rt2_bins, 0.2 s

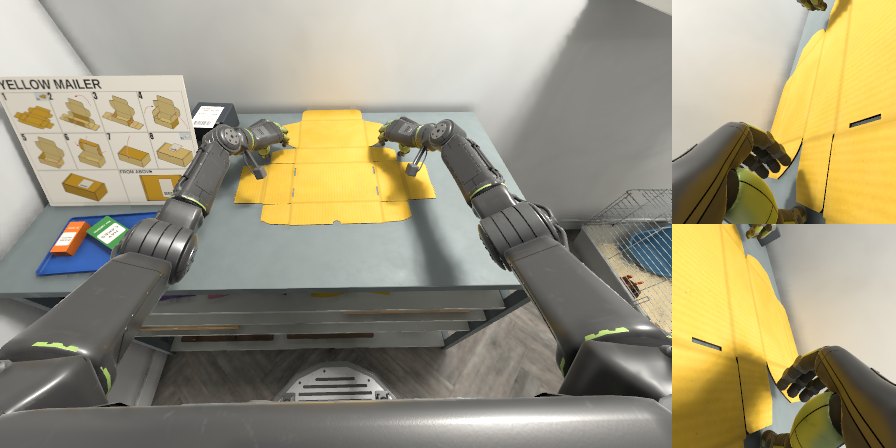R 762 -188 25, 53 -5 -85, 55 78 30, 45, tips 15 17 125, 21 77 125, 4 77 125, -12 78 122, -28 80 110. L 760 173 24, 53 6 -85, -58 75 -31, 45, tips 15 -17 125, 21 -77 125, 4 -78 125, -12 -78 122, -27 -80 110. Base. Head -1 54. Camera 98 -2 536, 59 -1 -81, -2 -100 0

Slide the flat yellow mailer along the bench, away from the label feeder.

0 127 128 126 128 128 128 133 128 128 128 128 128 128 128 128 128 128 128 128 128 128 128 127 128 126 128 128 128 133 128 128 128 128 128 128 128 128 128 128 128 128 128 128 128 128 128 128 128 128
